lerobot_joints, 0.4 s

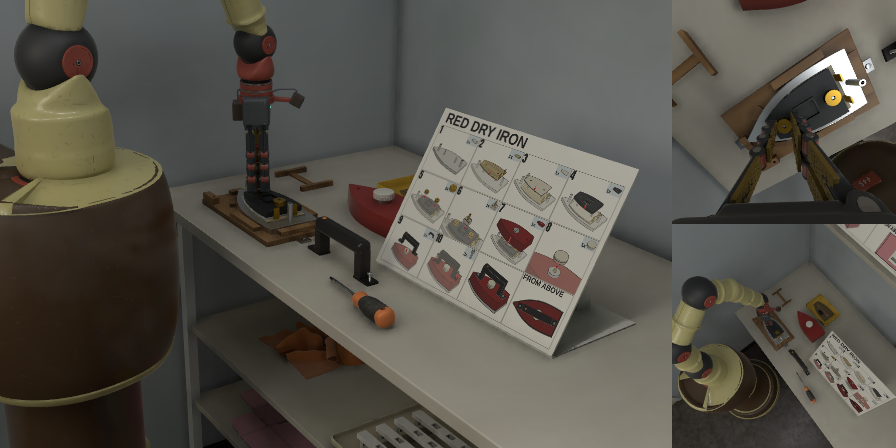R joints -5 7 44 106 0 23 -135, 461 35 70, 0 0 -100, -64 -77 0, 22. Torso joints 252. Base. Camera -667 -1412 701, 63 68 -37, 74 -68 1
{"j1.pos": -4.6, "j2.pos": 7.1, "j3.pos": 43.9, "j4.pos": 106.1, "j5.pos": -0.1, "j6.pos": 22.5, "j7.pos": -135.3, "grip.pos": 17, "t1.pos": 251.6, "forward.pos": 0.0, "left.pos": 0.0, "turn_left.pos": 0.0}

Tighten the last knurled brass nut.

{"j1.pos": -4.7, "j2.pos": 6.8, "j3.pos": 44.0, "j4.pos": 106.4, "j5.pos": -0.6, "j6.pos": 22.0, "j7.pos": -83.8, "grip.pos": 9, "t1.pos": 251.7, "forward.pos": -0.1, "left.pos": 0.1, "turn_left.pos": 0.0}
